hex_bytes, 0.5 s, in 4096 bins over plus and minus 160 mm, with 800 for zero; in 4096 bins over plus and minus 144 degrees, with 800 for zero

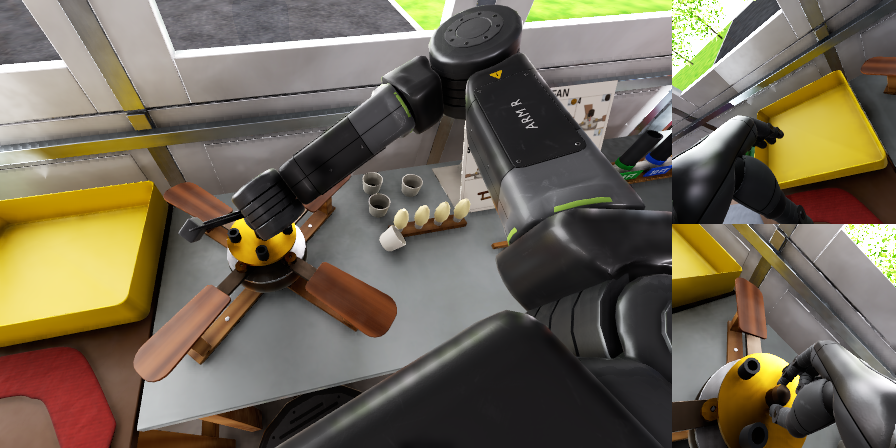R -149 473 353, -4 100 7, -42 -8 90, 10, tips 13 28 124, 17 62 125, 6 44 69, -10 40 61, -21 39 56. L -521 315 160, 0 100 0, 47 0 -88, 96, tips 15 12 123, 21 -106 124, 4 -106 125, -13 -107 122, -28 -104 102. Base. Head -28 52. Camera 640, 0 79 61, 100 0 0

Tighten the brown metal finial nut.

7F27EF8108037B8B4EFFF8258337E28017D97E68018027C780380A7D47F680E7E77F87FF803800800800000800800800800800800800800800800800800800800800800800800800800
